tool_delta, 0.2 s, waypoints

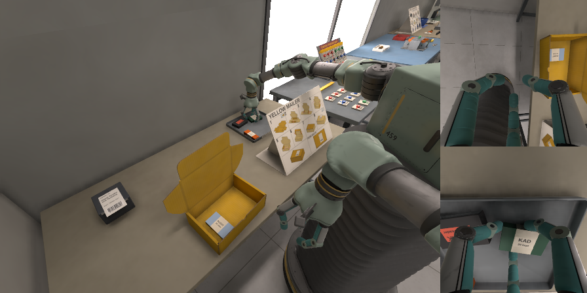R 157 685 1112, 0 100 0, 99 0 13, 53, tips 0 -28 145, 26 14 145, -40 22 146. L 156 474 242, -27 96 -4, -92 -25 32, 36, tips 0 26 147, 22 -13 146, -22 -13 146. Base. Camera 703, -4 64 77, 100 6 0

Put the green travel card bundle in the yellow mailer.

R500500420501501500485t500504498i487498496m518492496 L500500500500500499502i500500500m500499500 B500500500
